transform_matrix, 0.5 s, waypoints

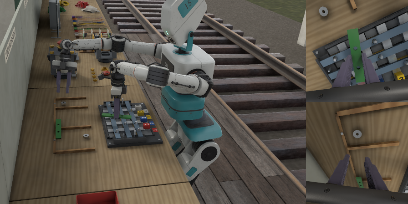R 674 -217 104, 13 38 -92, -95 32 0, 41. L 424 90 100, 0 0 -100, -31 -95 0, 25. Base. Camera 729 1620 953, -27 -85 -44, -96 27 7
right matrix: -0.296 -0.946 0.132 0.674 -0.867 0.324 0.378 -0.217 -0.400 -0.002 -0.916 0.104; gripper: 0.041
left matrix: 0.951 -0.308 -0.001 0.424 -0.308 -0.951 0.000 0.090 -0.001 0.000 -1.000 0.100; gripper: 0.025
base: 0.000 0.000 0.000

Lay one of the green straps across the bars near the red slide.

right matrix: -0.296 -0.946 0.135 0.674 -0.868 0.325 0.375 -0.216 -0.399 -0.006 -0.917 0.105
left matrix: 0.951 -0.310 0.000 0.424 -0.310 -0.951 -0.001 0.090 0.001 0.000 -1.000 0.102; gripper: 0.001
base: 0.000 0.000 0.065
